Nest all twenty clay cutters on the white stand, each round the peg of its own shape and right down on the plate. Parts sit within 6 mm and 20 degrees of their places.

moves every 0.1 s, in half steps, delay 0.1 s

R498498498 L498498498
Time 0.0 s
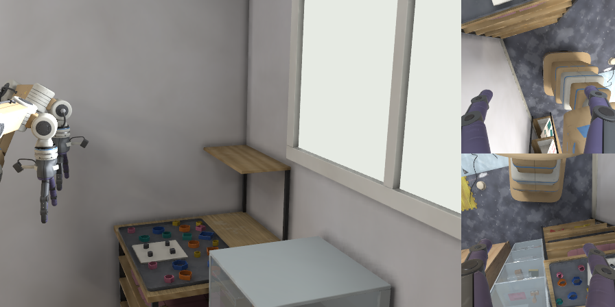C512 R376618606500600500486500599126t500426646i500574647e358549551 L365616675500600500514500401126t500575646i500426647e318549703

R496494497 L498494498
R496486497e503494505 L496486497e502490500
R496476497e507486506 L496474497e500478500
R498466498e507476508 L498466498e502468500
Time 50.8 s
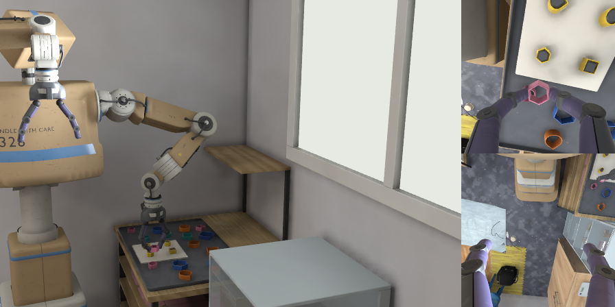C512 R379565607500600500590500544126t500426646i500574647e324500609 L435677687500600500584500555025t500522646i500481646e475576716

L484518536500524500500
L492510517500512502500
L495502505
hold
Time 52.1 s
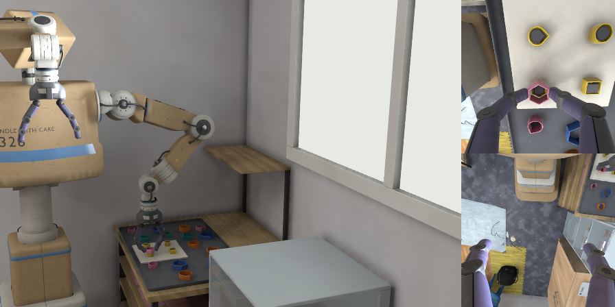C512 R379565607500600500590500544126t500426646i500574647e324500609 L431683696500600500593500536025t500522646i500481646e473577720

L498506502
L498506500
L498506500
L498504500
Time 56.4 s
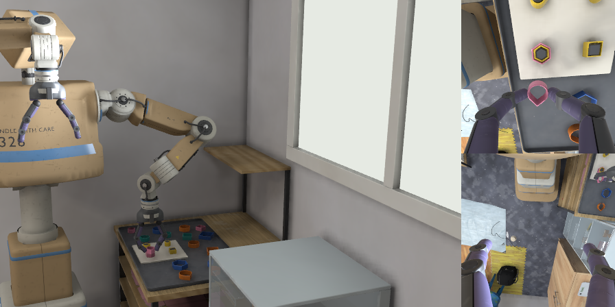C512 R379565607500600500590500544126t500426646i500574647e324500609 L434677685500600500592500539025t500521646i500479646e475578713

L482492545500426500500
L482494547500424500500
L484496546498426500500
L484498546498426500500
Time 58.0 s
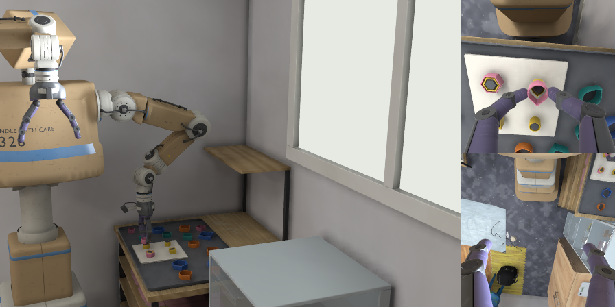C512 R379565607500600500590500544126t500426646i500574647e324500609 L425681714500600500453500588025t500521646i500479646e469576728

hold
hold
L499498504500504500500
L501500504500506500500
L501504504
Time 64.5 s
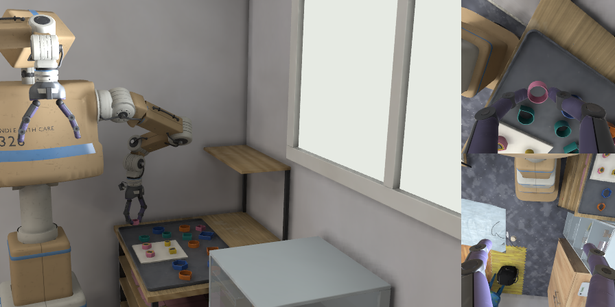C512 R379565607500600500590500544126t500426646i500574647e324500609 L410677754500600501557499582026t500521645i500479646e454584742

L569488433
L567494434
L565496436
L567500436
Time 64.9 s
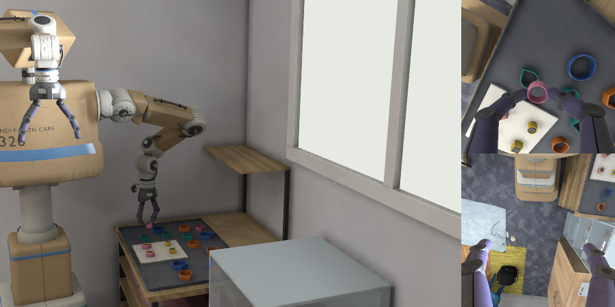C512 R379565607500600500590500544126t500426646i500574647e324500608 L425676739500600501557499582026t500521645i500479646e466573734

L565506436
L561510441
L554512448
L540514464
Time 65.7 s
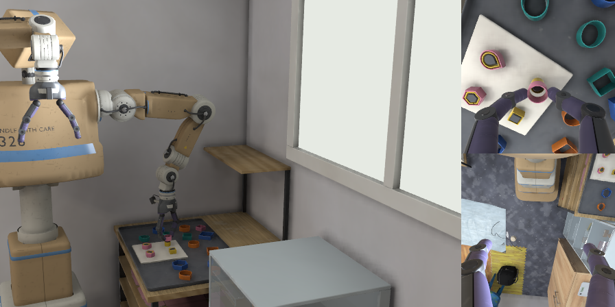C512 R379565607500600500590500544126t500426646i500574647e324500608 L444681721500600500557500582026t500521645i500479646e473561727

L496496501
hold
L498500502
L498506500
L496508499
L496506501
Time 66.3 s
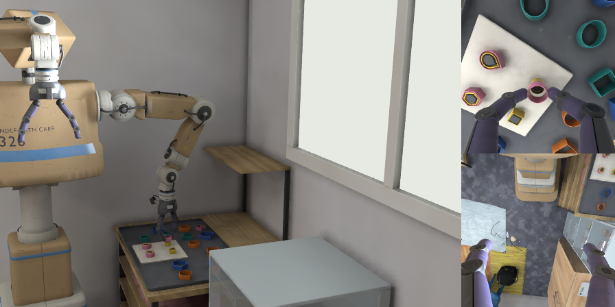C512 R379565607500600500590500544126t500426646i500574647e324500608 L444681721500600500557500582026t500521645i500479646e473562727

L498506502
L498508502
L498508500
L498508500
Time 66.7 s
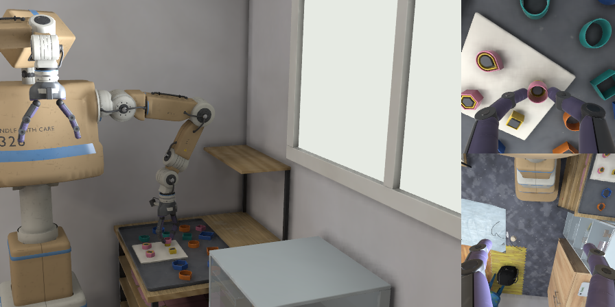C512 R379565607500600500590500544126t500426646i500574647e324500608 L444683721500600500557500582026t500521645i500479646e473564727

L498508502
L498508502
hold
hold
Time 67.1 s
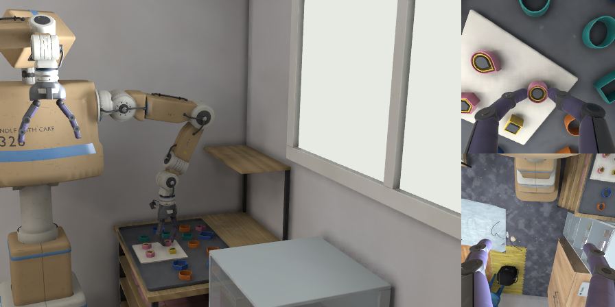C512 R379565607500600500590500544126t500426646i500574647e324500608 L444686721500600500557500582026t500521645i500479646e472566727

hold
Lt500496499i500506498
Lt500501500i500501500
Lt500502500i500498500
Lt500504500i500496500
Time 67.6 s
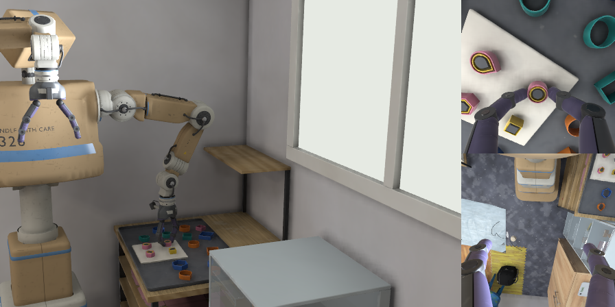C512 R379565607500600500590500544126t500426646i500574647e324500608 L444686721500600500557500582027t500521646i500478646e472566727

L498496502t500509500i500490500
L498492502t500509500
L498478502
L498466502
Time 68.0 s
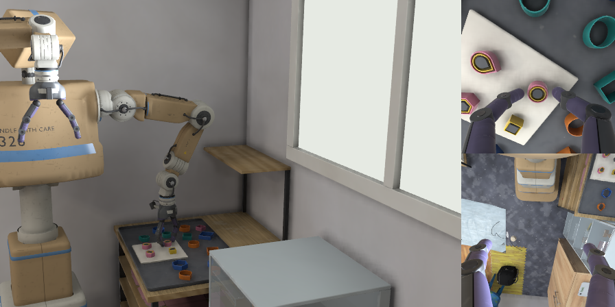C512 R379565607500600500590500544126t500426646i500574647e324500608 L444686721500600500557500582042t500530646i500471646e472566727

L504462511
L513464525
L527472549
L540480572
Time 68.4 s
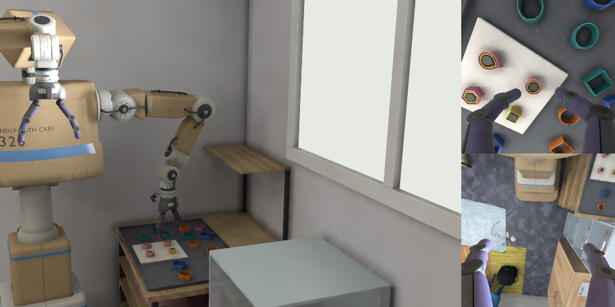C512 R379565607500600500590500544126t500426646i500574647e324500608 L446678724500600501557500582048t500532646i500468646e473558727

L545486579
L546488581
L544492581
L544498581
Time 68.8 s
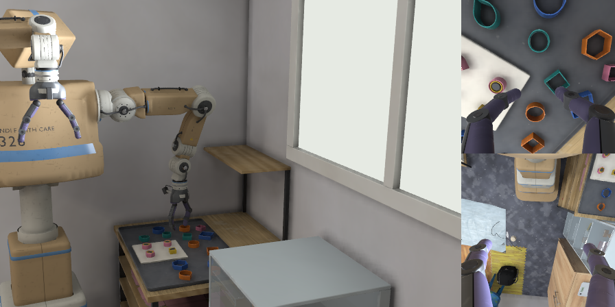C512 R379565607500600500590500544126t500426646i500574647e324500608 L455676740500600500557500582048t500532646i500468646e473554727

L544504581
L546508581
L542514572
L537518567
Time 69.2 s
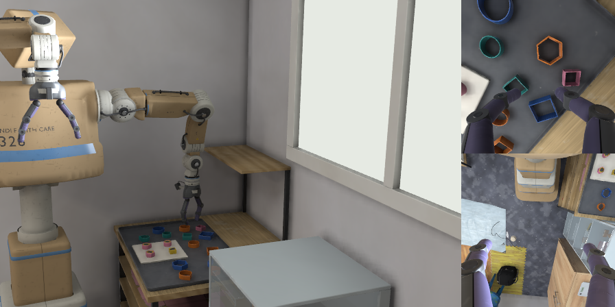C512 R379565607500600500590500544126t500426646i500574647e324500608 L466677758499600500557501582048t500532646i500468646e472559729

L526520550500500498500
L515522528
L505514513
hold
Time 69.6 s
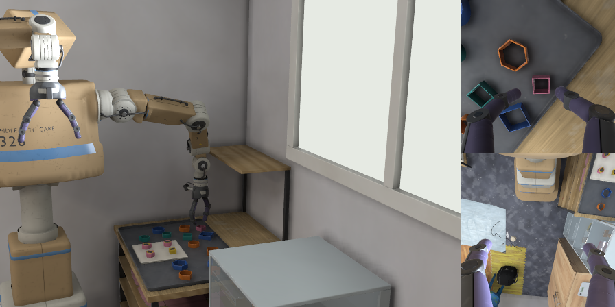C512 R379565607500600500590500544126t500426646i500574647e324500608 L472682768499600499557501582048t500532646i500468646e468570733

hold
hold
hold
L496500497
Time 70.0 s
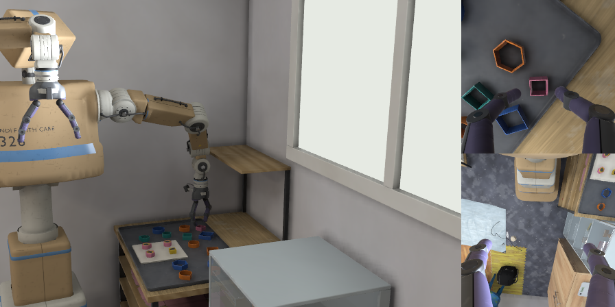C512 R379565607500600500590500544126t500426646i500574647e324500608 L472682769500600500557500582048t500532646i500468646e468570733

L497504495
L496508497
L498508500500500498500
L498508500
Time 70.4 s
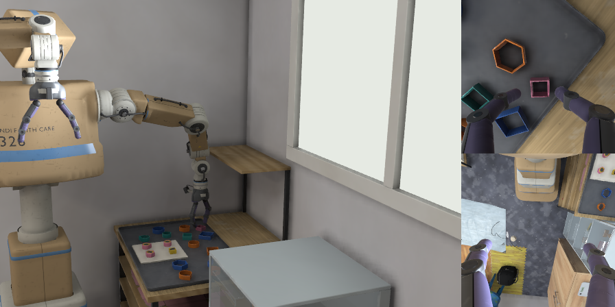C512 R379565607500600500590500544126t500426646i500574647e324500608 L472684768500600500557500582048t500532646i500468646e468571733

L498508500
L498508500
L498508500
L496508499
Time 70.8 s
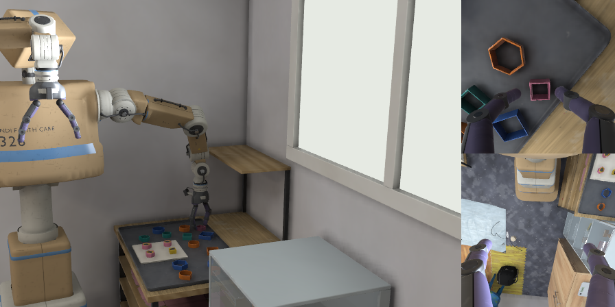C512 R379565607500600500590500544126t500426646i500574647e324500608 L472687768500600500557500582048t500532646i500468646e467573733

L498504502
L498500502
hold
hold
Lt500497500i500503500
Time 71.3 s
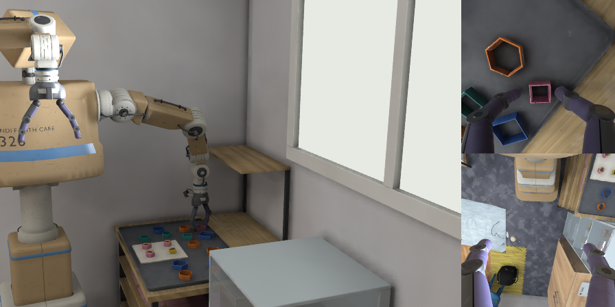C512 R379565607500600500590500544126t500426646i500574647e324500608 L472688768500600500557500582048t500532646i500468646e466574733

Lt500496500i500505500
Lt500496500
Lt500496500i500505500
Lt500496500i500505500
Lt500496500i500505500
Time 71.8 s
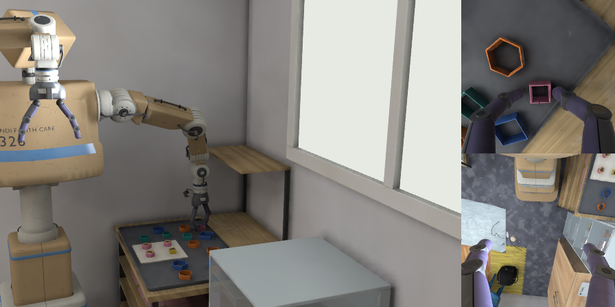C512 R379565607500600500590500544126t500426646i500574647e324500608 L472688768500600500557500582039t500528646i500473646e466574734

Lt500496500i500505500
Lt500496500i500505500
Lt500496500i500504500
L496494499t500499500i500501500
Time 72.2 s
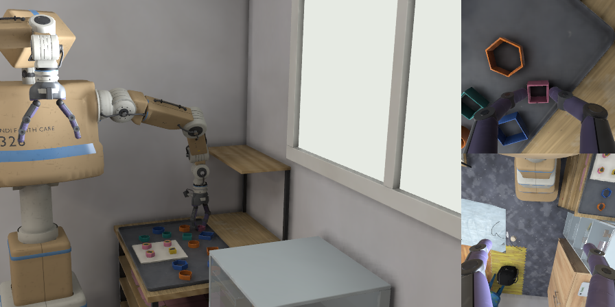C512 R379565607500600500590500544126t500426646i500574647e324500608 L472688768500600500557500582029t500523646i500478646e466574734

L496478499t500498499i500504498
L496462497t500495498i500510497
L494454489500504502500t500492498i500513496
L489454473500508502500t500492498
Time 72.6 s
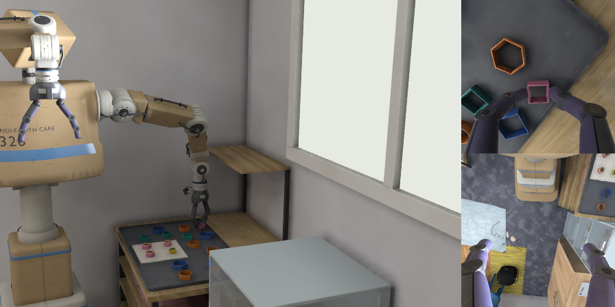C512 R379565607500600500590500544126t500426646i500574647e324500608 L472684768501600500557499582026t500522645i500479646e468571733

L479464444500514500500
L470478420500522500500t500491497
L466484407500526502500
L466486409500524502500
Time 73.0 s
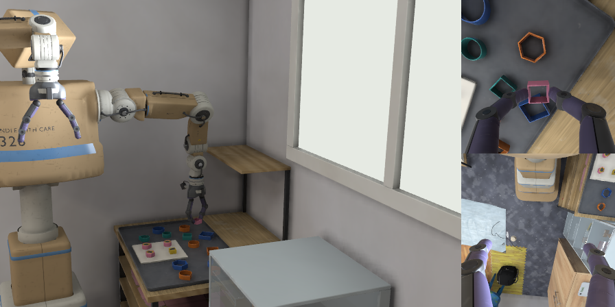C512 R379565607500600500590500544126t500426646i500574647e324500608 L468677757501600501565499576025t500522646i500480646e472559728

L468490409498524502500
L466494407498526502500
L468498409500524500500e500486498
L468500411500524500500e500498500
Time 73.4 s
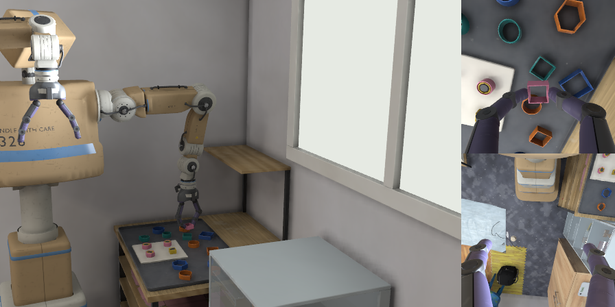C512 R379565607500600500590500544126t500426646i500574647e324500608 L461675736500600500579500562025t500521645i500480646e474551726

L466504409500524500500e500512502
L466508411500524502500e503524496
L470510418500522502500e503532495
L472512427500520500500
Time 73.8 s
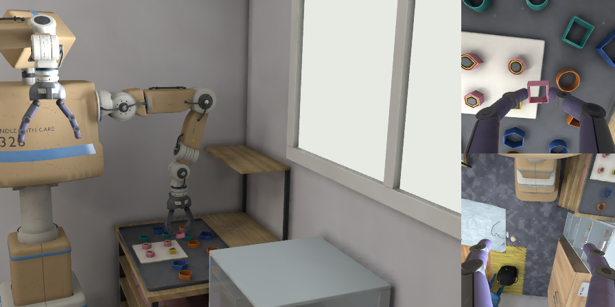C512 R379565607500600500590500544126t500426646i500574647e324500609 L455677716500600500589500547025t500521645i500480646e474553725

L479514444500514500500
L485514466500508500500
L493508484500504500500
hold
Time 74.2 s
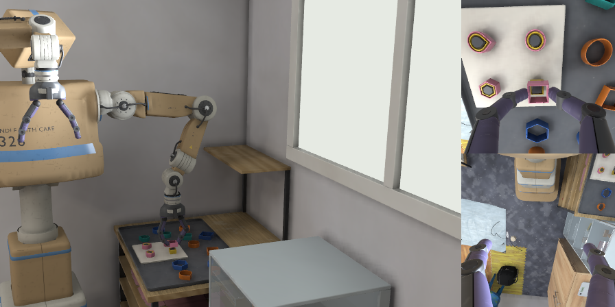C512 R379565607500600500590500544126t500426646i500574647e324500608 L451680704500600500593500536025t500521645i500480646e474561724

hold
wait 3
L495498503
hold
hold
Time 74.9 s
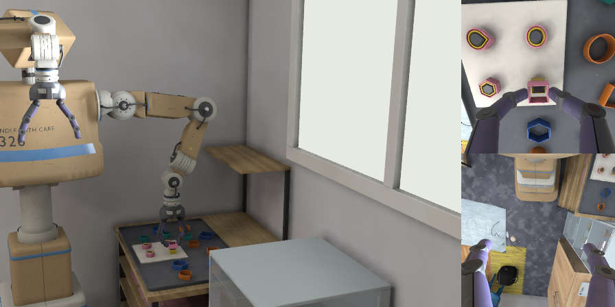C512 R379565607500600500590500544126t500426646i500574647e324500608 L450681704500600500593500536025t500521645i500480646e474562724

hold
L498498500
L500502500
L500506500
L498506500
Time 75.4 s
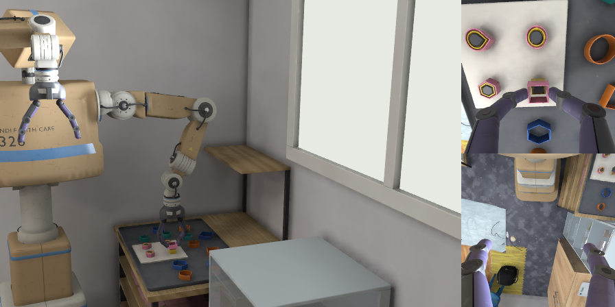C512 R379565607500600500590500544126t500426646i500574647e324500608 L451681704500600500593500536025t500521645i500480646e474562724

L498506500
L498508500
L498508502
L498508502
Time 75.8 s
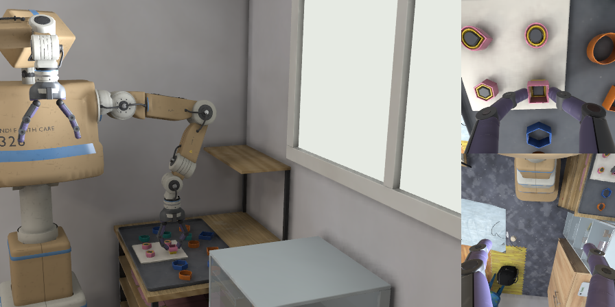C512 R379565607500600500590500544126t500426646i500574647e324500608 L451684703500600500593500536025t500521645i500480646e474564724

L498508502
L498508502
hold
L498500500
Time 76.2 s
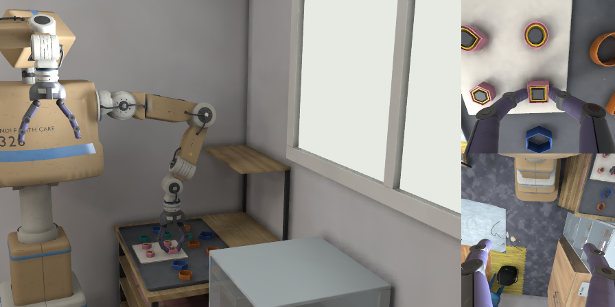C512 R379565607500600500590500544126t500426646i500574647e324500608 L451686704500600500593500536025t500521645i500480646e474567723

hold
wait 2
Lt500496499i500506498
Lt500499500i500501500
Lt500502500i500498500
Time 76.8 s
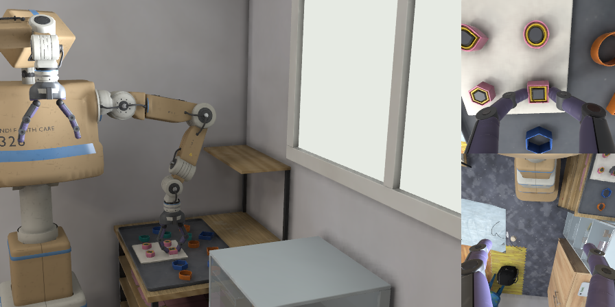C512 R379565607500600500590500544126t500426646i500574647e324500608 L451686703500600500593500536025t500521645i500480646e474567723

Lt500504500i500496500
L498496502t500511500i500489500
L498492502t500513500i500486500
L498480502t500509500i500489500
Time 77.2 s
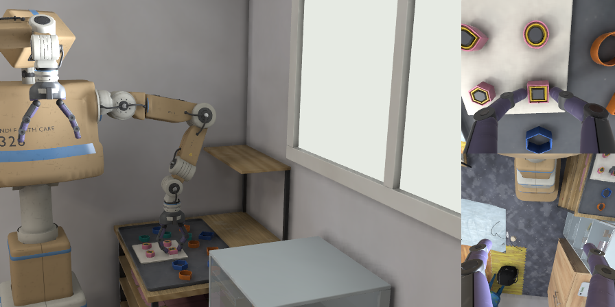C512 R379565607500600500590500544126t500426646i500574647e324500608 L451686703500600500593500536035t500526646i500475646e474567723

L498466500i500495500
L508462491
L522466482
L546474467500502500500
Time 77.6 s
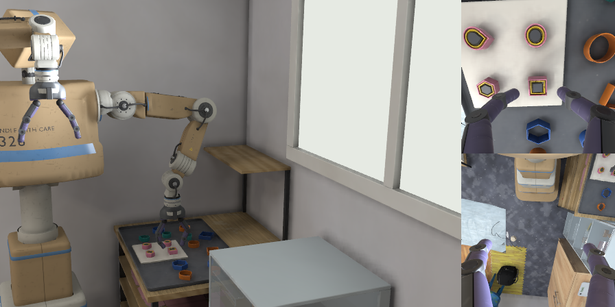C512 R379565607500600500590500544126t500426646i500574647e324500608 L452680703500600500593500536053t500535646i500465646e474562724

L566480450
L575484444500504500500
L575486444
L575490444500504498500
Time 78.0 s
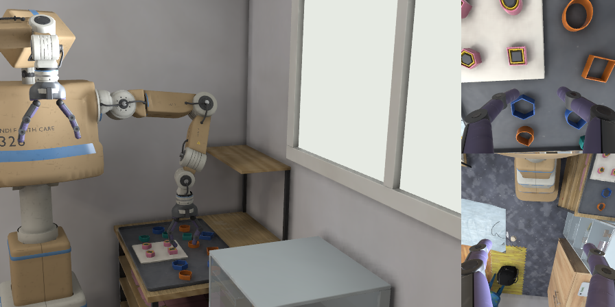C512 R379565607500600500590500544126t500426646i500574647e324500608 L465676693500600500594500534053t500535646i500465646e475559723

L575494444
L573498444500502500500
L575502442500504500500
L575506446500504498500
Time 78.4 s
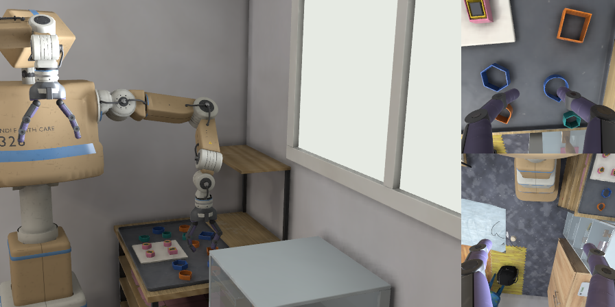C512 R379565607500600500590500544126t500426646i500574647e324500608 L482676681500600500595500532053t500535646i500465646e476565718

L575510446
L568512449500502498500
L561516454500504498500
L544518466
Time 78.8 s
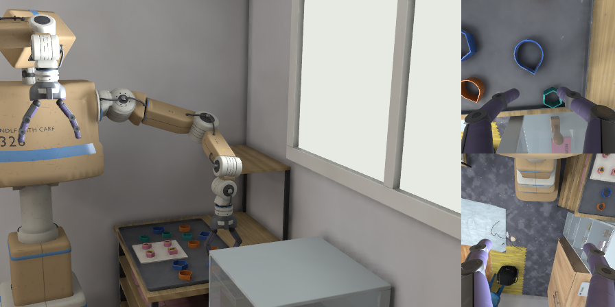C512 R379565607500600500590500544126t500426646i500574647e324500608 L498678669499600500595501530053t500535646i500465646e477576707

L525518481
L512512492
hold
hold
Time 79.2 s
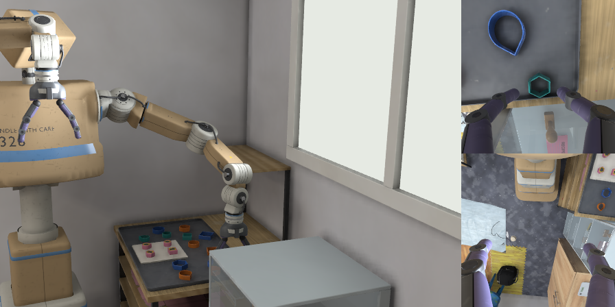C512 R379565607500600500590500544126t500426646i500574647e324500608 L505683664499600500596501529053t500535646i500465646e476582697

hold
L498510502498502498500t500495500i500505500
L498522502
L496522501i500505500
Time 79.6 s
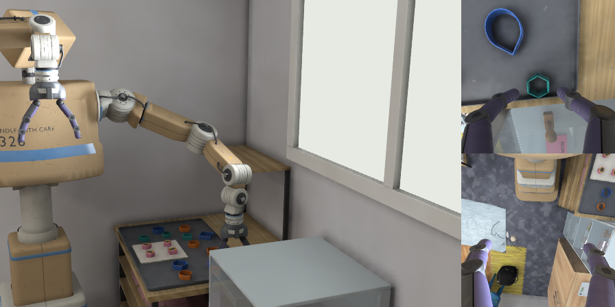C512 R379565607500600500590500544126t500426646i500574647e324500608 L506684664500600500596500528052t500534646i500466647e476582697

L496516501t500496500i500505500
Lt500496500i500505500
Lt500496500i500505500
Lt500496500i500505500
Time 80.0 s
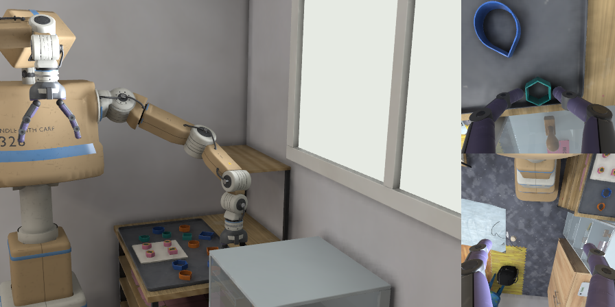C512 R379565607500600500590500544126t500426646i500574647e324500608 L506688664500600500596500528040t500528646i500472647e475585695

Lt500496500i500505500
Lt500496500i500505500
L498494502t500498500i500504499
L496478501t500495498i500509497
L493462503t500492497i500514495
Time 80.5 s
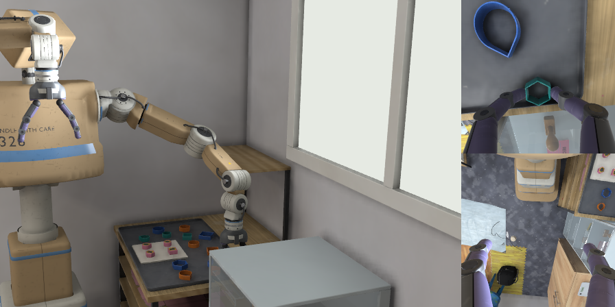C512 R379565607500600500590500544126t500426646i500574647e324500608 L506688664501600500596499528033t500525646i500476647e475585696

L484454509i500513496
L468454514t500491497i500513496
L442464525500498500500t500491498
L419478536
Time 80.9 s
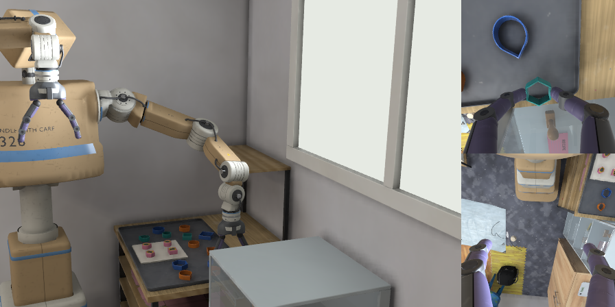C512 R379565607500600500590500544126t500426646i500574647e324500608 L503680665501600499596499528031t500525646i500477646e477579703

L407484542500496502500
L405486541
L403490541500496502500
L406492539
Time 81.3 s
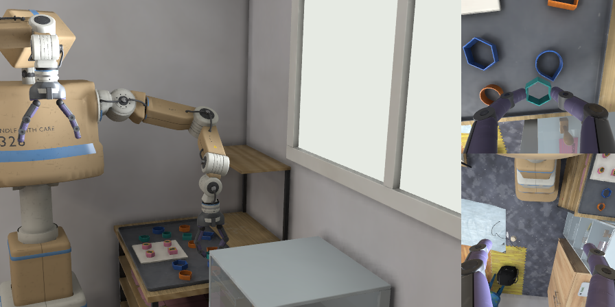C512 R379565607500600500590500544126t500426646i500574647e324500608 L484676673502600500595499530031t500525646i500477646e476570715

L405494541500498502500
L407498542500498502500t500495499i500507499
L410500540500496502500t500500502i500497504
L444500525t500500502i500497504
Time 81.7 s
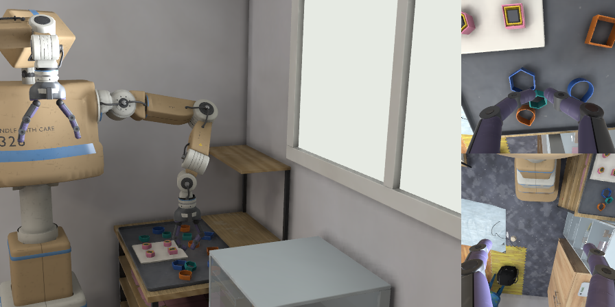C512 R379565607500600500590500544126t500426646i500574647e324500608 L464675682501600499595499532010t500516644i500490643e476566720

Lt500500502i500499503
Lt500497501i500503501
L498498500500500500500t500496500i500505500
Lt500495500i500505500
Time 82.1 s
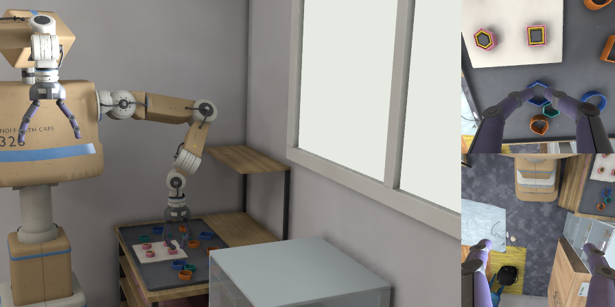C512 R379565607500600500590500544126t500426646i500574647e324500608 L457676685501600499594500533011t500515646i500488647e475566720

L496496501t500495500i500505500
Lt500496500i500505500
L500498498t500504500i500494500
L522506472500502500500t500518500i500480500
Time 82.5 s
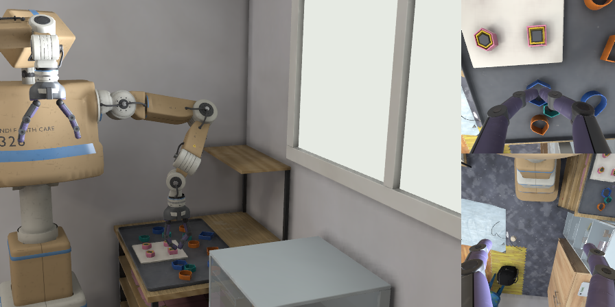C512 R379565607500600500590500544126t500426646i500574647e324500608 L457676685501600499594500533000t500509646i500493647e475566720

L545516440500506500500t500523500i500474500
L554526430502508500500t500518500
L548530435502506500500
L527518461
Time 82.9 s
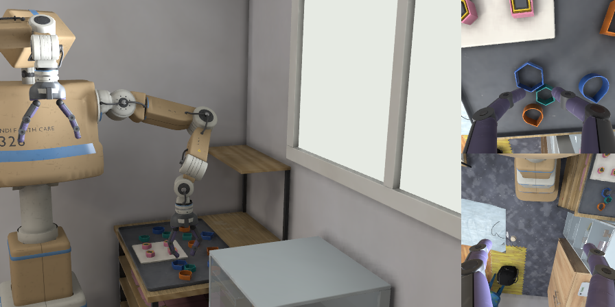C512 R379565607500600500590500544126t500426646i500574647e324500608 L465680675500600500595500530042t500530646i500472647e475574715

L509504486
L498498500
hold
Lt500495500i500505500
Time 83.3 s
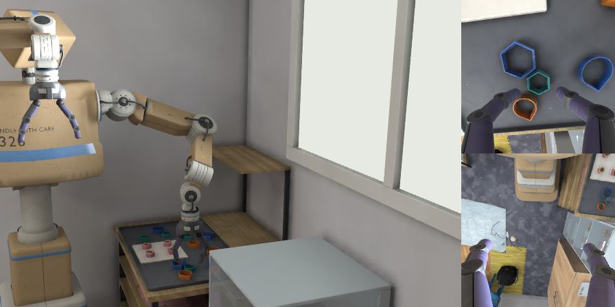C512 R379565607500600500590500544126t500426646i500574647e324500608 L469682670500600500596500529049t500533646i500467647e475578712

L498510500
L500522502t500495500i500506500
L498522502t500495500i500506500
L498516502t500495500i500506500
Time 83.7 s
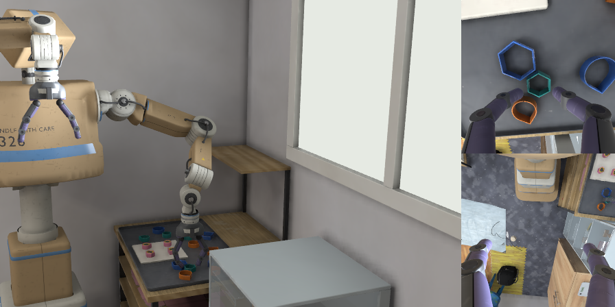C512 R379565607500600500590500544126t500426646i500574647e324500608 L469685670500600500596500529040t500528646i500472647e474580711

L498508502t500495500i500506500
Lt500499500i500502500
Lt500496499i500507498
L498498502t500493497i500511496
